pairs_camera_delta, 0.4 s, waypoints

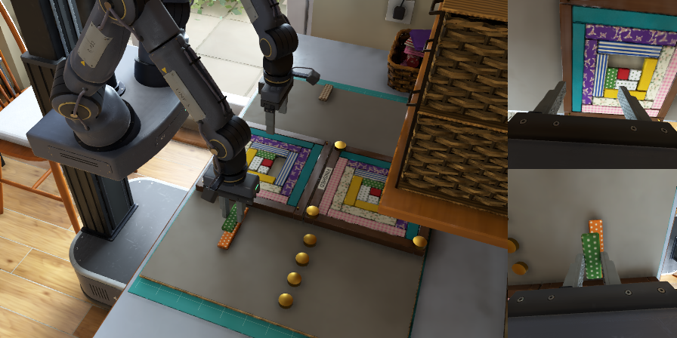R -46 100 1165, 1 72 70, -93 -25 27, 24. L 58 -128 1343, 1 71 70, -37 65 -66, 79. Camera 1716, -1 -71 -70

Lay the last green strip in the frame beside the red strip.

R: position x=+67 y=-95 z=+94 rotation rx=+0.5 ry=+0.3 rz=+0.4 grip=-24 | L: position x=+53 y=-97 z=+91 rotation rx=+0.2 ry=+0.0 rz=+0.0
